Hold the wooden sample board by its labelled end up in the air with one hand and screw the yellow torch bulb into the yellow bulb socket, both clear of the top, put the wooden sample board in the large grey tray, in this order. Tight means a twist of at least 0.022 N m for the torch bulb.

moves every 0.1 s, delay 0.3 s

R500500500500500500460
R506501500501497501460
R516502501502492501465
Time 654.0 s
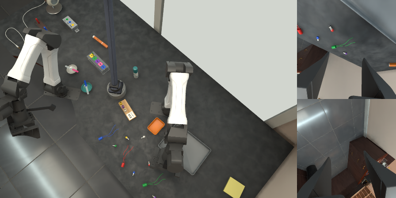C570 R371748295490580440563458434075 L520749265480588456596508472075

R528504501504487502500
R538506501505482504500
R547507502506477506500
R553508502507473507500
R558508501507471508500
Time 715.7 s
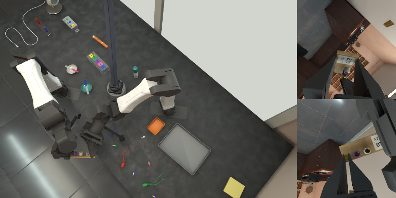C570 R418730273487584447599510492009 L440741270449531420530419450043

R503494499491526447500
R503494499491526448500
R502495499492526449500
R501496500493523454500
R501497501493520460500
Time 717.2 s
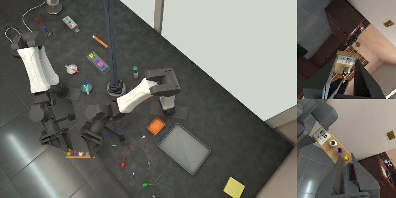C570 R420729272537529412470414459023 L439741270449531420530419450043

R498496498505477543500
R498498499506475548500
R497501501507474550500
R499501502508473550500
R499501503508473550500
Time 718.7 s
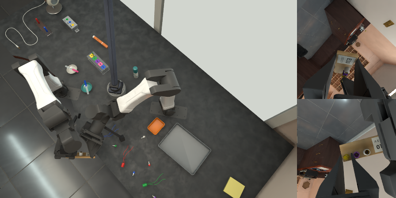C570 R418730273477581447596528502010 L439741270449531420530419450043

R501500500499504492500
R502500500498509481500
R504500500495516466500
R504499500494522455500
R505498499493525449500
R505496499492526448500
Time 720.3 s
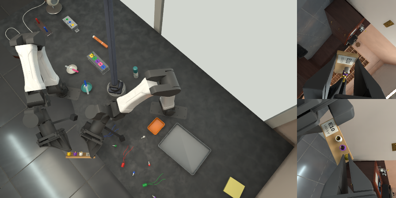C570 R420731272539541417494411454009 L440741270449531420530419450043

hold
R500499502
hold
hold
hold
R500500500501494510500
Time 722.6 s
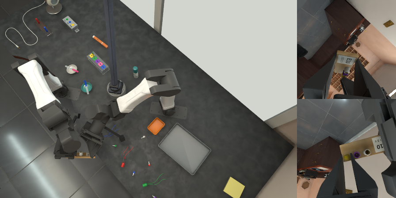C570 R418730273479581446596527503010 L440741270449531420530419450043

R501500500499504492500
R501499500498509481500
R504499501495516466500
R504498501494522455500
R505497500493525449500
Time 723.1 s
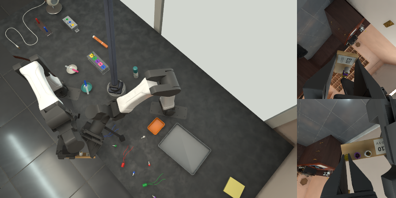C570 R418730273477581446596529503009 L440741270449531420530419450043

R505496500493525447500
R504496500492526447500
R504496500492526447500
R504496500492526447500
R503496499493525449500
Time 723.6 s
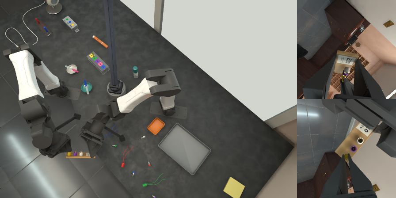C570 R419731273515579441586461469009 L440742270449531420530419450043

R502497499493523452500
R502497500494520458500
R501496501495516467500
R499496501496512476514
R500497501497507486500
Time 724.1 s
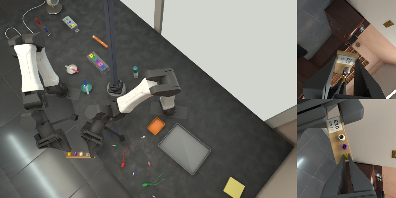C570 R420731272539546420509412453009 L440742270449531419530419450043

hold
hold
hold
hold
R497497508
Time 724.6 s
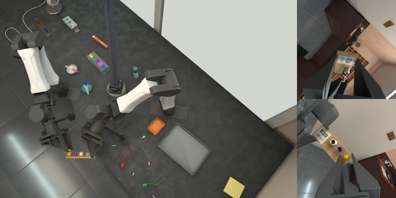C570 R420730272538529412471414459023 L440742270449531419530419450043

R495492515499501499500
R495484516496500499500
R495479512494500499500 L500500500500500501500
R496480507494499499500 L508502501503496502500
R497482503495499500500 L519505504507491504500
R498484500495499500500 L534506506511485506500
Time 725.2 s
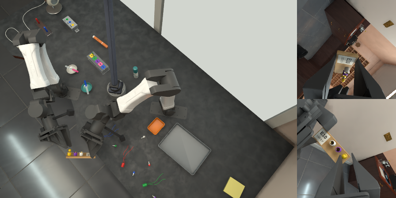C570 R419725275538525411470412463023 L440742270449531419530419450043

R499481499494499500500 L545504508514480508500
L553505508515475510500
R500486500 L558507508516472512500
L559508509515470512500
L558508510514470512500
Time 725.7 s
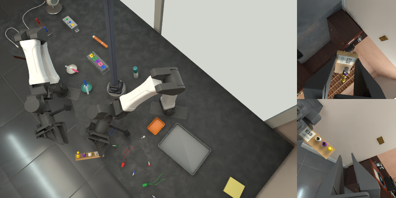C570 R417719277539518410469410469023 L450746272461541417543429445043

L557508510514469512500
L557507510513469513500
L555508512512468513500
L552509513511468514500
L550510513511468513500
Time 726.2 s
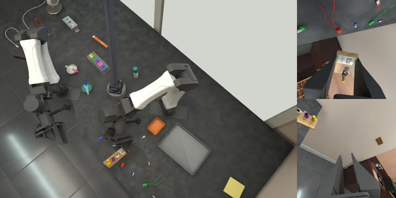C570 R417718277539517409469410470023 L477751277492559419578454458043

L550510514510469513500
L549510515509469513500
L548510515509468513500
L546510515508468513500
L544511514507468512500
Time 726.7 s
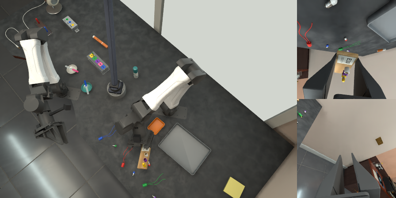C570 R417718277539517409469410470023 L502755282517574434597477500043

L541511515507469512500
L536510514506471511500
L531508513505475510500
L525506511504479508500
L519505509503484506500
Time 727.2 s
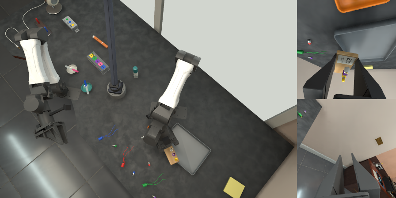C570 R417718277539517409469410470023 L525759288530585457587493549043

L514504507502489505500
L508503505502494503500
hold
L500502503
hold
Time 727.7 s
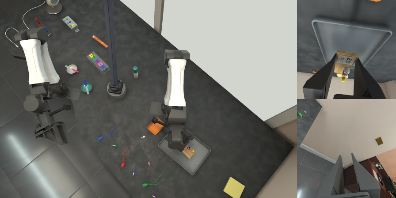C570 R417718277539517409469410470023 L537761292532591472566500575043

L500503502
L500509501501499501500
L501515500500497501500
L501519498500496501500
L501519497499496501500
L501517497
L501515499499498501500
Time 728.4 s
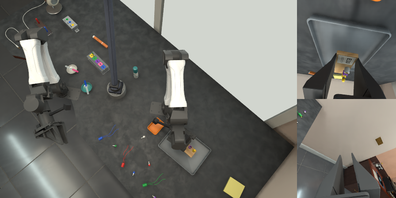C570 R417718277539517409469410470023 L538764292532591474563500577043

L501512499
L501510499
L500508498
L500506499
L499505499
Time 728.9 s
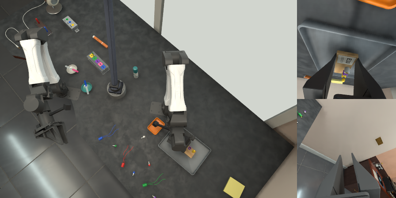C570 R417718277539517409469410470023 L538771292532591474561501579043

L499505500
L499506499
L499506499
L500506500
L500507501
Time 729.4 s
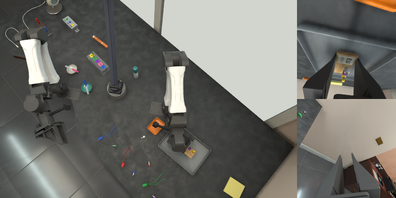C570 R417718277539517409469410470023 L539773292533591474560501580043

hold
hold
L499505501
L499504501500500501517
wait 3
L500503502
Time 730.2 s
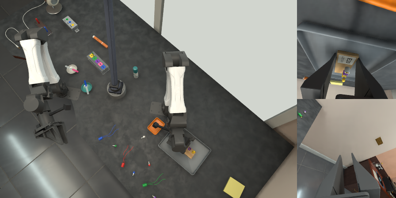C570 R417718277539517409469410470023 L539773291532591473560502580058

L499496502
L499487502
L498475503500500500500
L497465500
L496463500497499499500
L496466501
L496471503
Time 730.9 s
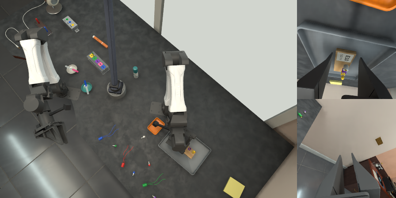C570 R417718277539517409469410470023 L538770293532591475561500580060

L496475503
L497479503
L499483501
L500488500
hold
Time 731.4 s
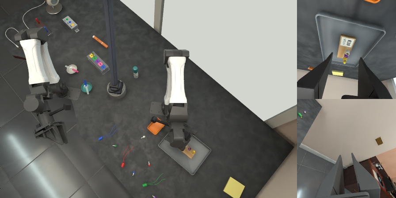C570 R417718277539517409469410470023 L536756294532591474560501580060

hold
hold
hold
hold
hold
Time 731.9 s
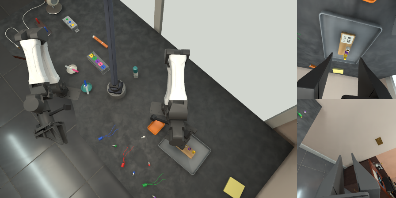C570 R417718277539517409469410470023 L535752294532591474560501580060

hold
hold
hold
hold
hold
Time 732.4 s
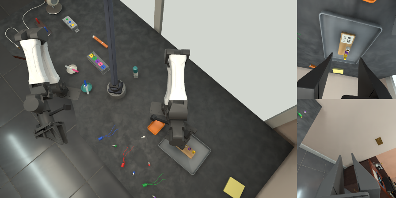C570 R417718277539517409469410470023 L535752294532591474560501580060

hold
hold
hold
hold
hold
hold
hold
hold
hold
hold
hold
hold
hold
hold
hold
hold
hold
hold
hold
hold
hold
hold
hold
hold
hold
hold
hold
R501491500
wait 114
done
